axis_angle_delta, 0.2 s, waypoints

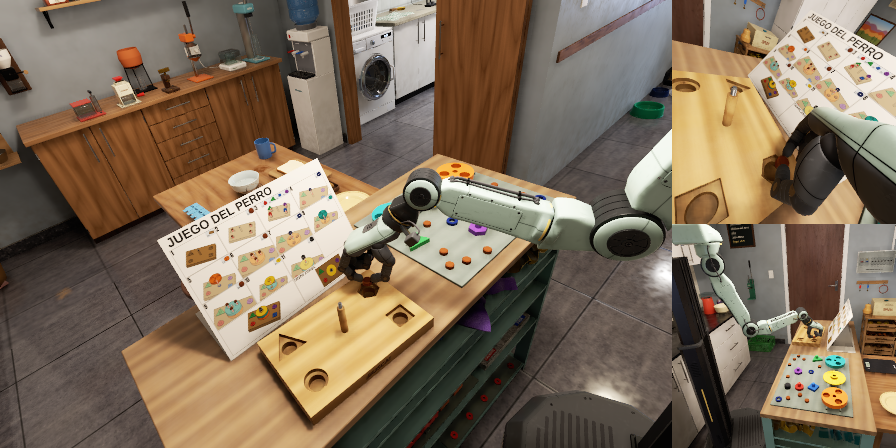R 665 116 957, -2 12 -99, 98 19 0, 6, tips 22 37 128, 24 72 130, 8 53 82, -13 49 74. Base. Camera 388 665 1590, 42 -69 -59, -89 -43 -13

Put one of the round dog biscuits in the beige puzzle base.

position: -0.2 0.2 -0.8; gripper: 0.3; thumb: 0.0 0.2 -0.1; index: 0.0 -0.2 -0.1; middle: 0.0 0.0 0.1; ring: 0.0 -0.1 0.1
